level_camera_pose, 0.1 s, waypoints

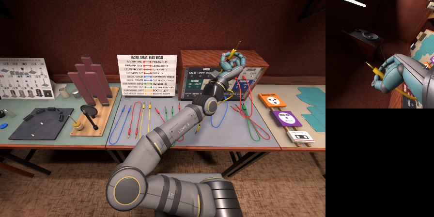R 240 206 443, -1 -45 89, 100 -3 -1, 3, tips 16 27 90, 15 47 92, 6 38 52. Base. Head 0 49. Camera 711, 0 75 66, 100 0 0
R560552361499455589600497499003t500500500i500500500m500500500 B500500500 E500500

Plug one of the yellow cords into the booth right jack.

R565570374503503600600491497000t501510496i502489494m500499501 B500501500 E501500
